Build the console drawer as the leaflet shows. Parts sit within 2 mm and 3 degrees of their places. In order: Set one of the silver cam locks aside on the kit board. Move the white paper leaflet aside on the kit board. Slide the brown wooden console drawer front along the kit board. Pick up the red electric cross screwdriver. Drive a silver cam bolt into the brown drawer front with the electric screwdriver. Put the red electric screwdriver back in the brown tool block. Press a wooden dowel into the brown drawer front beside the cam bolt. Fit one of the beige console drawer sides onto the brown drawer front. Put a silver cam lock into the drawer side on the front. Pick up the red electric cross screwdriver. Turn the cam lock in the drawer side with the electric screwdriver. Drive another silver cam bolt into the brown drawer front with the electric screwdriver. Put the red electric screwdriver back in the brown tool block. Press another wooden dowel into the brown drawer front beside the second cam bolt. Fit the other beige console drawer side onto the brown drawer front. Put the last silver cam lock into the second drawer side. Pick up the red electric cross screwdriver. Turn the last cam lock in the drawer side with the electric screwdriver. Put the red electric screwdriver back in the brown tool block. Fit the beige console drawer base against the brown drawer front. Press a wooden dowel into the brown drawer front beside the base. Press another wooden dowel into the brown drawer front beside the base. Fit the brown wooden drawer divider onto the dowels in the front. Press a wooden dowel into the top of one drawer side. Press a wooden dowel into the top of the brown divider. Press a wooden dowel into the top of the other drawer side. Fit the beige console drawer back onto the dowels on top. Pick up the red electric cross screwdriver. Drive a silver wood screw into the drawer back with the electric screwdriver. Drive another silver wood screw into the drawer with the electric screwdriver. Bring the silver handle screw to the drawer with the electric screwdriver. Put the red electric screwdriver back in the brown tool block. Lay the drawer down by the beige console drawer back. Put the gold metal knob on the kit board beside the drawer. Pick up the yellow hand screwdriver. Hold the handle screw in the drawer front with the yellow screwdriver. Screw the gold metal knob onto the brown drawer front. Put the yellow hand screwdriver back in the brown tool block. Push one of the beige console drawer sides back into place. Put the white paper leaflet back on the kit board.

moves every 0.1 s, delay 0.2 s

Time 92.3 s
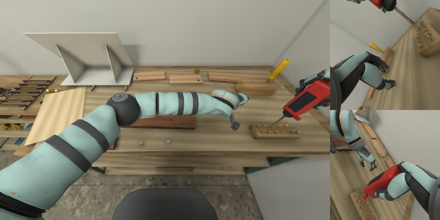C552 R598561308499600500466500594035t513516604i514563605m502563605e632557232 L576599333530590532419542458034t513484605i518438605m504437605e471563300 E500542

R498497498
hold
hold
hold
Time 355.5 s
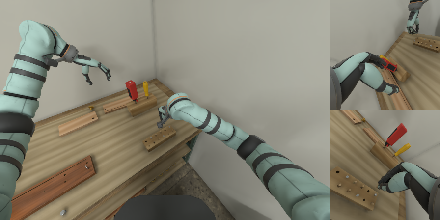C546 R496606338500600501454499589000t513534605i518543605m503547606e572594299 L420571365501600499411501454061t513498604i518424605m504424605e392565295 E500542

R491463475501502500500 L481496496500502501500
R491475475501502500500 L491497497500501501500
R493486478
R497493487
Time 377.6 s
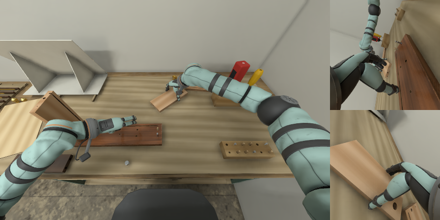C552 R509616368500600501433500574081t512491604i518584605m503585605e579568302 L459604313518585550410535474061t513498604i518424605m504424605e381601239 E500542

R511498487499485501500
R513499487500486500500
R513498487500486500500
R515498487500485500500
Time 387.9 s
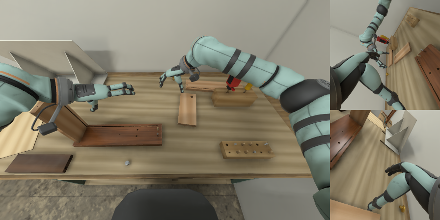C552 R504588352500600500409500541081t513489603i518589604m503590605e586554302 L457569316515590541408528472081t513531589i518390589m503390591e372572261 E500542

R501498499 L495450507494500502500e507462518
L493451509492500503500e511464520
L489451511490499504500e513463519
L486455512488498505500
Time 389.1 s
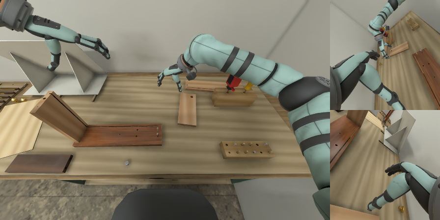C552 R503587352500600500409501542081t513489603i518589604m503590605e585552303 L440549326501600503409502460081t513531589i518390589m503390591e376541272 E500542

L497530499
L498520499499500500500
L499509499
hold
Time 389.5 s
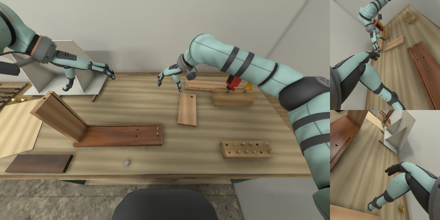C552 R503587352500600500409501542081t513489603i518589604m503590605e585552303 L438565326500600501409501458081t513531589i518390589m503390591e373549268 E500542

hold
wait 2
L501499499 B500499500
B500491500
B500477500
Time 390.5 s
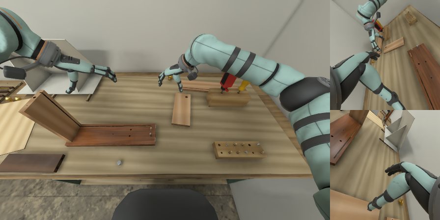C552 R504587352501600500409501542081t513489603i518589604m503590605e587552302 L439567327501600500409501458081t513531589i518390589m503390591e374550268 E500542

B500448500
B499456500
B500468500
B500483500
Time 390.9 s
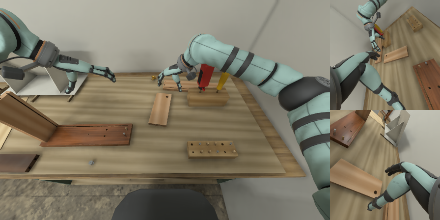C552 R502587352500600500409500542081t513489603i518589604m503590605e581552303 L437567327500600500409500458081t513531589i518390589m503390591e368550267 E500542

hold
hold
hold
hold
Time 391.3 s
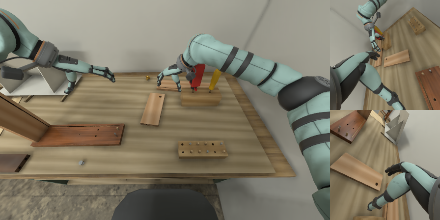C552 R502587352500600500409501542081t513489603i518589604m503590605e584552303 L437567327501600500409501458081t513531589i518390589m503390591e372550267 E500542

L505497499500500501500
hold
hold
hold
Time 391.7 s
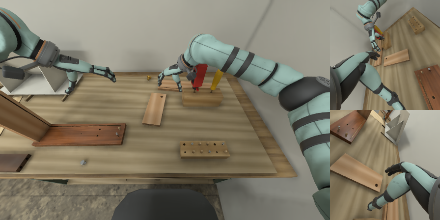C552 R503587352500600500409501542081t513489603i518589604m503590605e585552303 L438567327500600500409500458081t513531589i518390589m503390591e372550267 E500542

hold
hold
hold
hold
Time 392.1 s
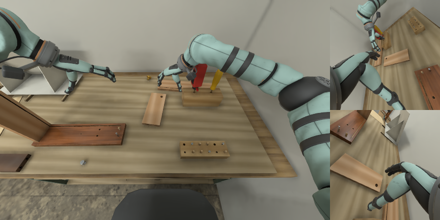C552 R503587352501600500409501542081t513489603i518589604m503590605e585552303 L438567327500600500409500458081t513531589i518390589m503390591e373550268 E500542

hold
hold
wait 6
R501500497503494497500t500511502i500489502m500494500 L504487503500501500500t500495505i500505505m500505505
R502502494506488494500t500517502i500484502m500489500 L507473508500503499500t500490509i500511509m500511509
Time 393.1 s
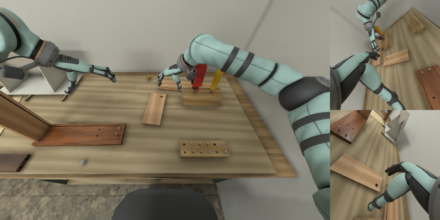C552 R503587352500600500409501542081t513489603i518589604m503590605e585552303 L438567327500600500409500458081t513531589i518390589m503390591e372550268 E500542

R502503494507485493500t500516501i500485501m500488500 L510463512501505498500t500489509i500511509m500512509
R502503494507485493500t500512500i500489500m500488500 L513458515501505498500t500494505i500502501m500501500
R502502494507485493500t500509500i500492500m500488500 L517457519501506498500t500486505i499509503m500505500
R502502493508485493500t500506500i500496500m500490500 L521462521501509497500t500504497i500503502m500503502
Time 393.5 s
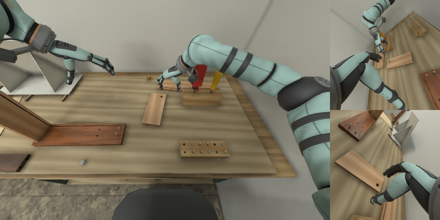C552 R503588350508599509403506525059t513505605i518574606m503579605e584553303 L441555331502600500407502463081t513522598i518400598m503400599e378545277 E500542

R501502493508485493500i500497500m500495500 L529480524501511498500t500503498
R502502494507485493500t500503500m500500499 L536501525501512498500t500504498m500501502
R502502494506484493500t501512498i499492499m500498499 L538519522501512499500t500499501
R501502494506484493500t500503500i500497500m500498500 L536530516501512500500t500489504i500509503m500505501
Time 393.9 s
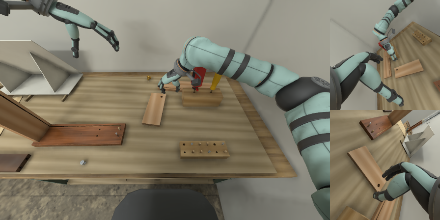C552 R504590348515597522401514506044t513511605i518568606m504568605e583553304 L450543340505600500403505474081t513520598i518403599m503402600e389541288 E500542

R500502494507485494500t500498500i500501500 L532536510501510500500t501474507i499519505m500511502
R501501494507485494500 L529540506501509500500t500501500i500498499m500499500
R501501494507485493500t500496500 L526543504501508501500t500508497
R501501494507484493500 L523544502501507501500
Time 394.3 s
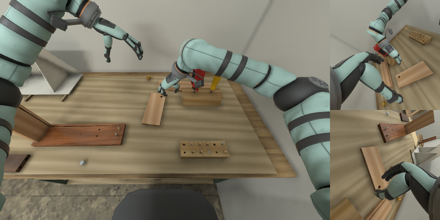C552 R504591347518592535404524485037t513516604i518564605m504567605e582553303 L465555348506600499401506492081t513510602i518411602m503407602e402548298 E500542

R500501495506484493500 L520545501501506501500
R500501495506484493500 L518546500501506500500
R500500495506485494500 L517547499501506500500
R500500495506485494500 L516546499501505501500
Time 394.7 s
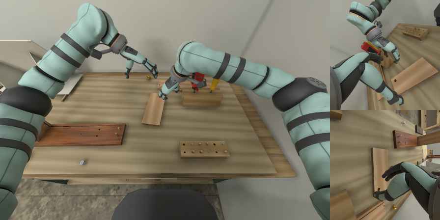C552 R504592345517586549413536466041t513513604i518566605m504567605e581554304 L475575350504600499400504503081t513518599i518403600m503403601e409560301 E500542

R500500495506484493500 L515543499500504501500
R500500495506484493500 L513539498500504501500
R500500495506484494500 L510530498501503501500
R500500496505484494500 L506520499501502501500
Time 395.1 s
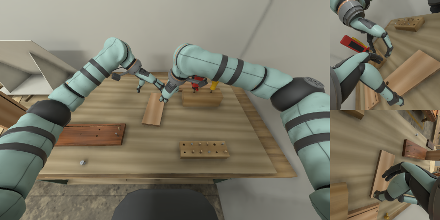C552 R504592344512579560428548450042t513512604i518567605m504567605e580554304 L482596350503600499401504511081t513518599i518403599m503402601e415572300 E500542

R499499496505484493500 L503509499
R498499495506484493500
R498499495506484494500
R499499495505484494500
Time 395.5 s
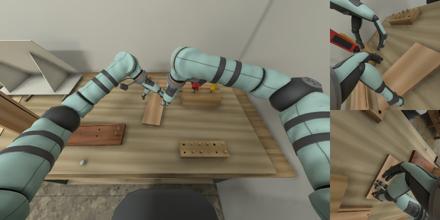C552 R504593343503573568447559439042t513512604i518567605m504567605e580554304 L485606350502600500401502515081t513518599i518403599m503402601e418577300 E500542

R499499495505484493500
R499499496505484493500
R499499496504484494500
R499499495504484494500
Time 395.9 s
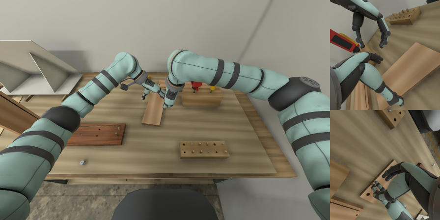C552 R503593341492567574470569434042t513512604i518567605m504567605e579554305 L485606350502600500401502515081t513518599i518403599m503402601e418577300 E500542

R498499495505484494500
R498499495505484493500
R498499494504484493500
R498499494504483493500
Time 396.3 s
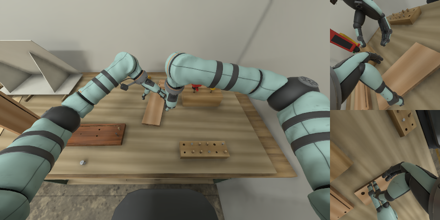C552 R501593340479563575496576435042t513512604i518567605m504567605e578554305 L485606350502600500401502515081t513518599i518403599m503402601e418577300 E500542

R497498495504483494500
R498498495504484494500
R498499494504484493500
R498499494505484493500
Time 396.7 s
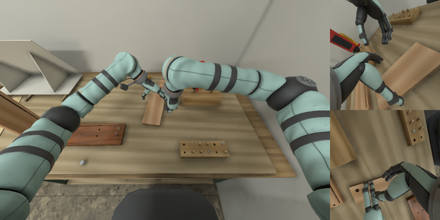C552 R500593338467561572518579441042t513512604i518567605m504567605e577554305 L485606350502600500401502515081t513518599i518403599m503402601e418577300 E500542

R498498494504484493500
R498498494504484493500
R497499494504483493500
R498499494503484494500
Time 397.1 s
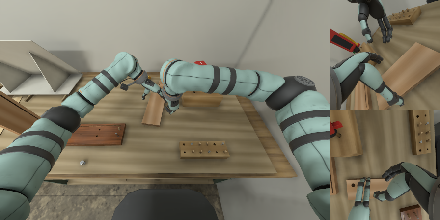C552 R499593335457561567539579453042t513512604i518567605m504567605e577554305 L485606350502600500401502515081t513518599i518403599m503402601e418577300 E500542

R499498496502491496500
hold
hold
hold
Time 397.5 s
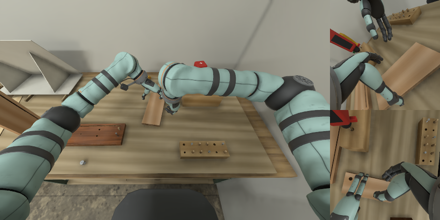C552 R497593333449562559555577467042t513512604i518567605m504567605e576554305 L485606350502600500401502515081t513518599i518403599m503402601e418577300 E500542

R499499497501493497500
R498499495503486495500
R498498495503486495500e498506500
R498498495503489495500e498505500
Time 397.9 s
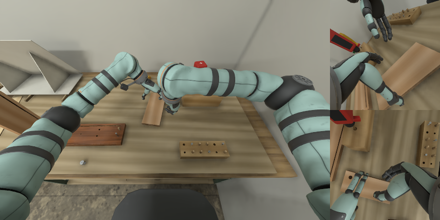C552 R497593332445563555561575475042t513512604i518567605m504567605e576554305 L485606350502600500401502515081t513518599i518403599m503402601e418577300 E500542

R499499497502494497500
hold
hold
R500498499500500500500
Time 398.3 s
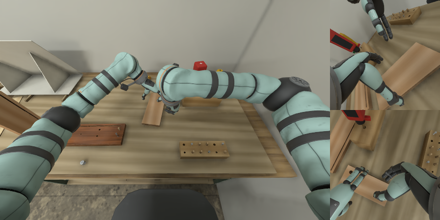C552 R496593332443564551567573483042t513512604i518567605m504567605e575555306 L485606350502600500401502515081t513518599i518403599m503402601e418577300 E500542

L501500499
L500510499
L500520498500501499500
L500522499e507516496
L500518499
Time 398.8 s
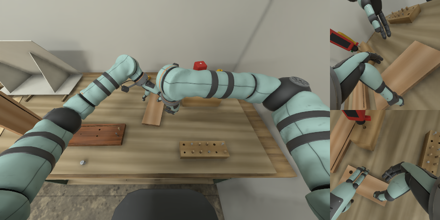C552 R496593332443564551567573483042t513512604i518567605m504567605e575555306 L486611350503600499401503515081t513518599i518403599m503402601e419579299 E500542

L500509499
L500502499
hold
L500498498
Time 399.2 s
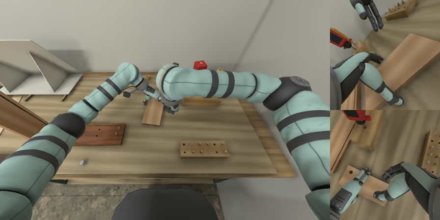C552 R496593331443564551567573483042t513512604i518567605m504567605e575555305 L485616350503600499401503516081t513518599i518403599m503402601e420583298 E500542

hold
Lt500498502i500502502m500503502
Lt500492505i500508505m500509505
Lt500489505i500513506m500512504
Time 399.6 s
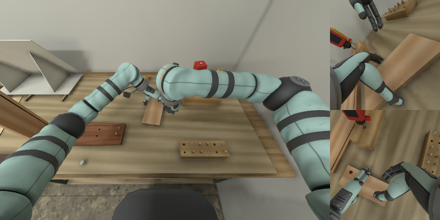C552 R496593331443564551567573483042t513512604i518567605m504567605e575555306 L485616350503600500401503516081t513518599i518403599m503402601e420583298 E500542

Lt500487504i500516504m500513502
Lt500488502i500512502m500511501
Lt500501500i500502501m500501500
Lt500492502i500505502m500502501
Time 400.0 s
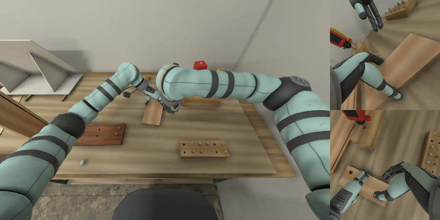C552 R496593331443564551567573483042t513512604i518567605m504567605e575555306 L485616350503600500401503516081t513510603i518414605m503414605e420583298 E500542

Lt500481504i500512503m500505501
Lt501473504i499518503m500508501
hold
Lt501472503i499521501m500511499
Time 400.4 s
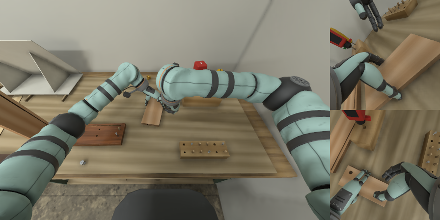C552 R496593331443564551567573483042t513512604i518567605m504567605e575555306 L485616350503600500401503516081t513509604i518415605m503415606e420583298 E500542

hold
Lm500511500
hold
L499497499500500496500
L498495500499500493500
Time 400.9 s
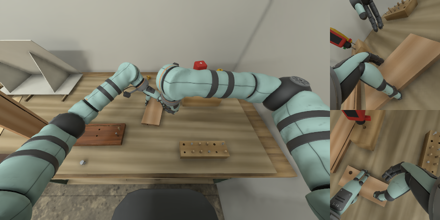C552 R496593331443564551567573483042t513512604i518567605m504567605e575555306 L485616350503600500401503516081t513509604i518416605m503416605e420583298 E500542

L497494500498500489500
L496492499498500486500
L495491499498500484500
L495490499497500483500
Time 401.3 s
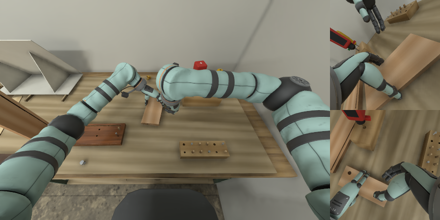C552 R496593331443564551567573483042t513512604i518567605m504567605e575555306 L485615350513599498402513516080t513509604i518416605m503416605e419584297 E500542

L495490500497500483500
R500501499 L495491500497500483500
R497510502 L495493499498500484500
R493520505 L495495499498500486500
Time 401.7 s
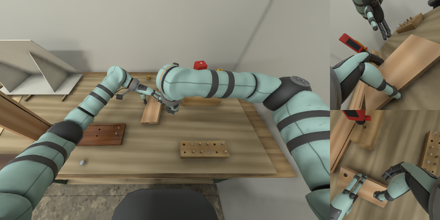C552 R496593331443564551567573483042t513512604i518567605m504567605e575555306 L483611350540591494410540514080t513509604i517417605m503416605e417590293 E500542

R492521505 L496495500498500489500
R494517504 L497496499499500492500
R498509502 L499497499499500496500
R500502499
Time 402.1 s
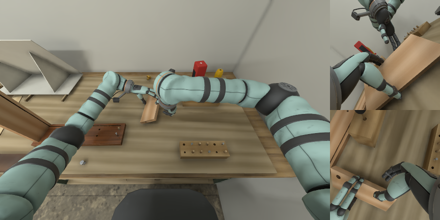C552 R494600333443564551567573483042t513512604i518567605m504567605e573560306 L482609351556582491419557513080t513509604i517417605m503416605e417592291 E500542

L501498498500500500500
hold
hold
Lt500470503i500518501m500511500
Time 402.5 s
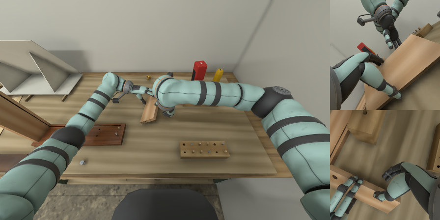C552 R493603334443564551567573483042t513512604i518567605m504567605e572563305 L482609351559580491421560513080t513509604i517417605m503416605e417593291 E500542

Lt501476501i500518500m500509499
hold
hold
R501498500
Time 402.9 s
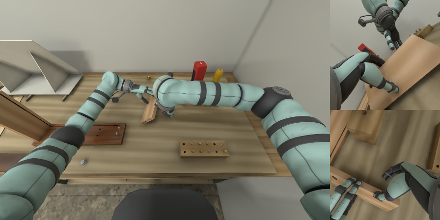C552 R493603335443564551567573483042t513512604i518567605m504567605e572563306 L481607351559581491420559513062t512496606i517422606m503421605e417592292 E500542

R501498500
hold
R498502502t500502500i500499500
R492507504t500509499i500494499m500497499
R489510506t500502500i500498500m500498500
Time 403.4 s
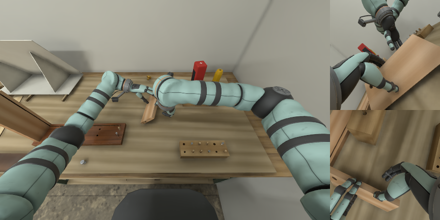C552 R493603335443564551567573483042t513512604i518567605m504567605e572563306 L481607351558581491420559513061t512496606i518422606m503421605e417592292 E500542

R488509508t500507500i500496500m500498500
R489510509t500508499m500499500
R491507507t500509499i500496500m500498500
R495504504t500499500i500502500m500499500
